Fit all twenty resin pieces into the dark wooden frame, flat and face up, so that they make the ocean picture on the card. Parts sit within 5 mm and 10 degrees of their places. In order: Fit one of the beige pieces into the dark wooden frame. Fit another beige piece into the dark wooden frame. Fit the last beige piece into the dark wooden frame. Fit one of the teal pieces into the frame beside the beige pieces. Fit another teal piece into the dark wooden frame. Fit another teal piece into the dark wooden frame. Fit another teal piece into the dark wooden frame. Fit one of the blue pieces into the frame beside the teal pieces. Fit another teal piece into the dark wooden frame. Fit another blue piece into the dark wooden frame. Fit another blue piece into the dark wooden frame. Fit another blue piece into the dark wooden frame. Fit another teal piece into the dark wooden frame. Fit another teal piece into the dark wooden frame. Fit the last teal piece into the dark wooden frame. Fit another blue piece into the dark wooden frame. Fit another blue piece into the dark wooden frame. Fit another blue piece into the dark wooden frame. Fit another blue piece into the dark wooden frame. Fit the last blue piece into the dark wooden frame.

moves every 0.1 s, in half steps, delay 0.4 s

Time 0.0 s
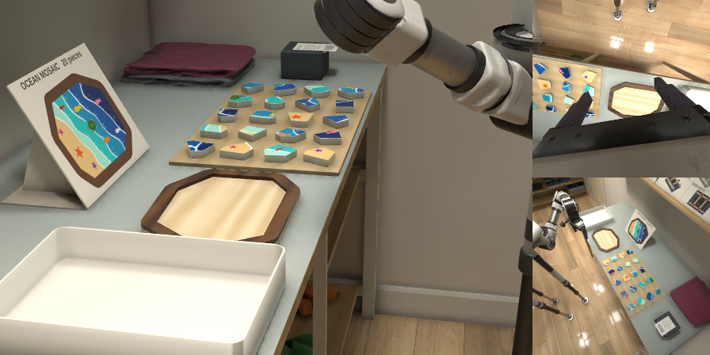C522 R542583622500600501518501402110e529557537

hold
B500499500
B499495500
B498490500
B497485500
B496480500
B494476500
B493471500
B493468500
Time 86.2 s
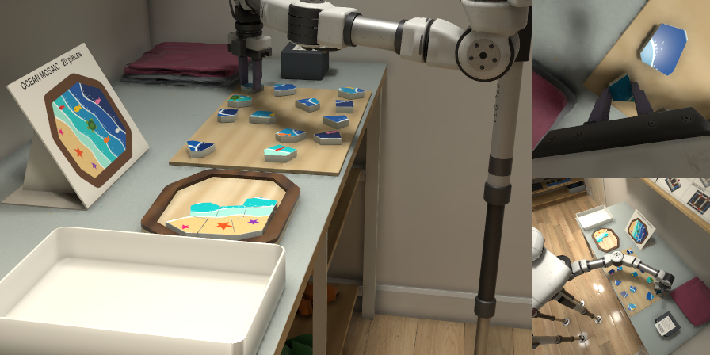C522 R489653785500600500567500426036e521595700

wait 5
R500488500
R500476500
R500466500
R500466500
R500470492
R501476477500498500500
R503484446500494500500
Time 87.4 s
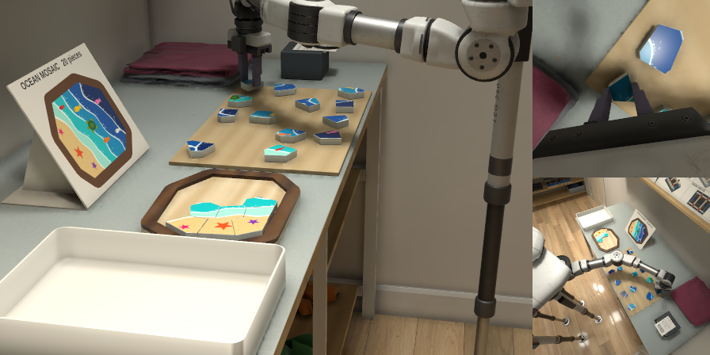C522 R489651785500600500567500426036e521594700

R503492417500492500500
R505498388500490500500
R509500374499488499500
R508500367499488499500
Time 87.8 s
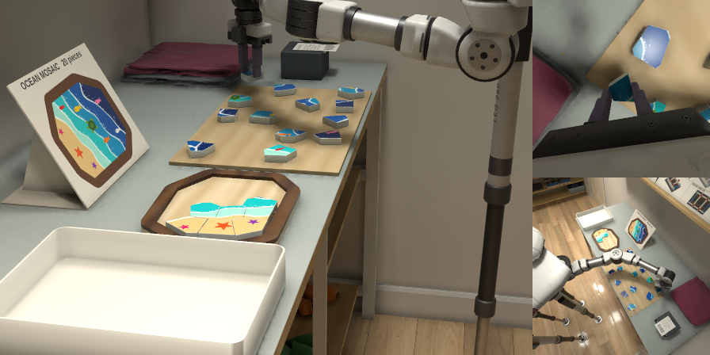C522 R489645782499600500568500427036e521591698

R509500366499488499500
R508500364499486499500e501504365
R509500366499486499500
R509502366499488499500
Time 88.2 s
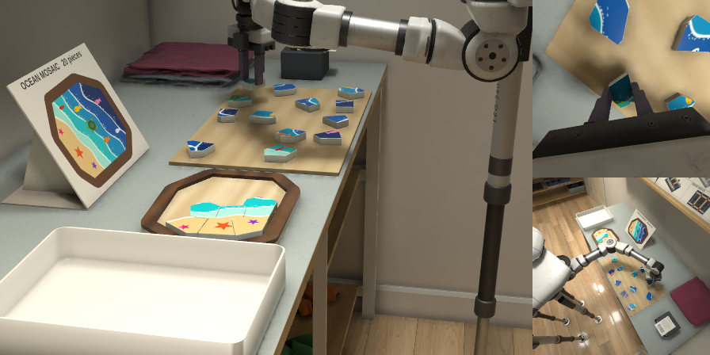C522 R491644759499600500573501432036e513589674

R509502366499488499500
R508500364499488499500
R508500364499486499500
R509500366499486499500
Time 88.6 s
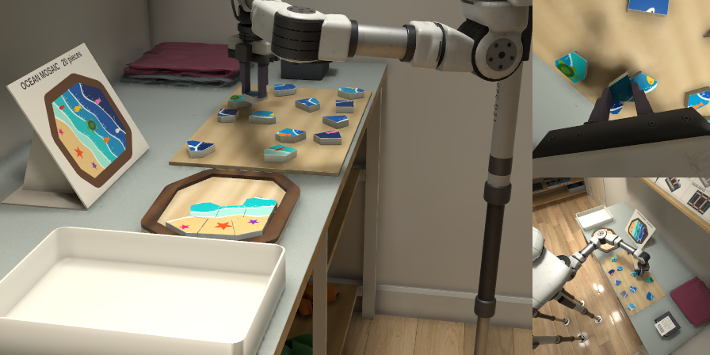C522 R492644735499600501579501438036e513589646

R509500366499488499500
R509502366500488500500
R509502366500488500500
R509500366499488499500
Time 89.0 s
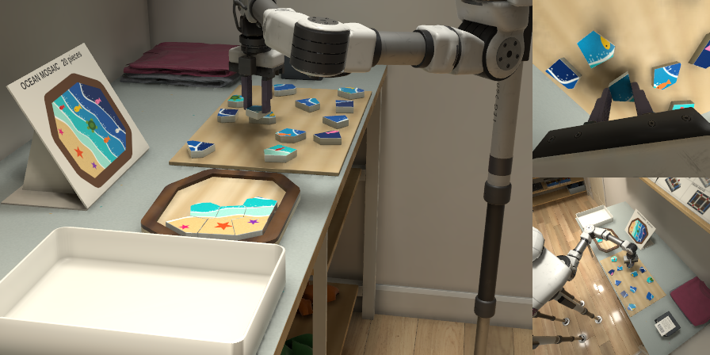C522 R494644704499600500585501447036e521588620

R509500366499488499500
R509500369499486499500e591510427
R509500369500486500500e592512437
R509500369500488500500e592512445
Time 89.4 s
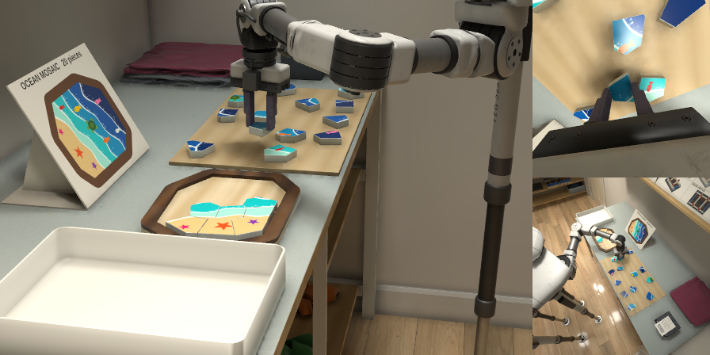C522 R495644676499600501589501454036e537589598

R509500366500488500500
R509500366499488499500
R508502370499488499500
R508504383499488501500
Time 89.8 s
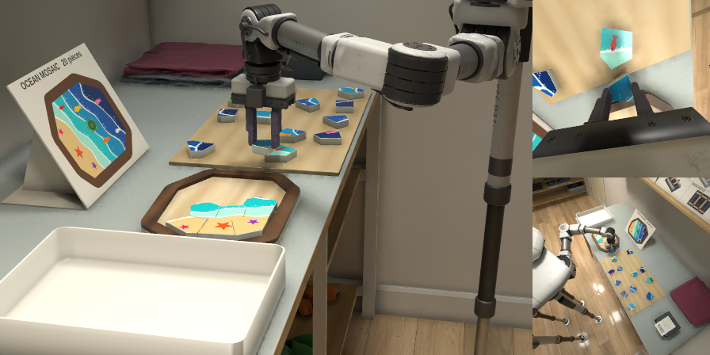C522 R497644649499600501593501463036e556591582

R509508401499490501500
R505508434500494500500
R502510463500496500500
R499508484
